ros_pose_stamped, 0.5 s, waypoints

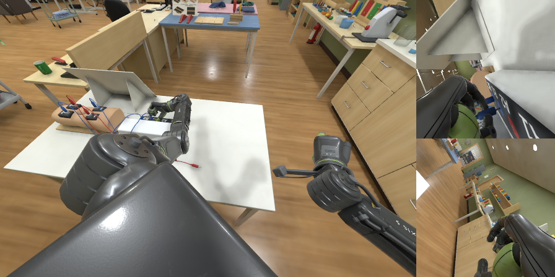R 509 -24 251, 60 -17 -78, 75 46 48, 18, tips 17 24 107, 17 70 107, 6 44 74, -10 41 65, -21 39 60. L 253 685 80, -91 5 -42, -6 -100 2, 2, tips 19 -32 108, 19 -54 110, 7 -45 62, -10 -43 56, -22 -42 51. Base. Head 45 52. Camera 76 55 650, 43 44 -79, 71 -71 0
right_pose: {position: {x: 0.5093, y: -0.0236, z: 0.2510}, orientation: {x: 0.511, y: 0.792, z: 0.096, w: 0.320}}
right_gripper: {position: 0.0183}
right_thumb: {thumb_x: 0.0166, thumb_y: 0.0236, thumb_z: 0.1067}
right_index: {index_x: 0.0169, index_y: 0.0701, index_z: 0.1074}
right_middle: {middle_x: 0.0062, middle_y: 0.0437, middle_z: 0.0743}
right_ring: {ring_x: -0.0096, ring_y: 0.0407, ring_z: 0.0654}
right_little: {little_x: -0.0211, little_y: 0.0390, little_z: 0.0595}
left_pose: {position: {x: 0.2530, y: 0.6853, z: 0.0802}, orientation: {x: -0.842, y: 0.031, z: 0.539, w: 0.008}}
left_gripper: {position: 0.0021}
left_thumb: {thumb_x: 0.0187, thumb_y: -0.0324, thumb_z: 0.1075}
left_index: {index_x: 0.0186, index_y: -0.0540, index_z: 0.1096}
left_middle: {middle_x: 0.0066, middle_y: -0.0451, middle_z: 0.0622}
left_ring: {ring_x: -0.0100, ring_y: -0.0430, ring_z: 0.0555}
left_little: {little_x: -0.0219, little_y: -0.0419, little_z: 0.0506}
base: {forward: 0.0000, left: 0.0000, turn_left: 0.000}
head: {pan: 0.787, tilt: 0.907}

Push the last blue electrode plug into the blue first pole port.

right_pose: {position: {x: 0.5092, y: -0.0233, z: 0.2510}, orientation: {x: 0.511, y: 0.792, z: 0.096, w: 0.320}}
right_gripper: {position: 0.0186}
right_thumb: {thumb_x: 0.0168, thumb_y: 0.0232, thumb_z: 0.1069}
right_index: {index_x: 0.0166, index_y: 0.0699, index_z: 0.1073}
right_middle: {middle_x: 0.0062, middle_y: 0.0437, middle_z: 0.0737}
right_ring: {ring_x: -0.0097, ring_y: 0.0407, ring_z: 0.0655}
right_little: {little_x: -0.0216, little_y: 0.0390, little_z: 0.0596}
left_pose: {position: {x: 0.2527, y: 0.6821, z: 0.0690}, orientation: {x: -0.842, y: 0.032, z: 0.539, w: 0.006}}
left_gripper: {position: 0.0003}
left_thumb: {thumb_x: 0.0205, thumb_y: -0.0556, thumb_z: 0.0914}
left_index: {index_x: 0.0256, index_y: -0.0281, index_z: 0.0866}
left_middle: {middle_x: 0.0066, middle_y: -0.0451, middle_z: 0.0627}
left_ring: {ring_x: -0.0099, ring_y: -0.0426, ring_z: 0.0557}
left_little: {little_x: -0.0214, little_y: -0.0416, little_z: 0.0508}
base: {forward: 0.0004, left: 0.0003, turn_left: 0.001}
head: {pan: 0.785, tilt: 0.907}
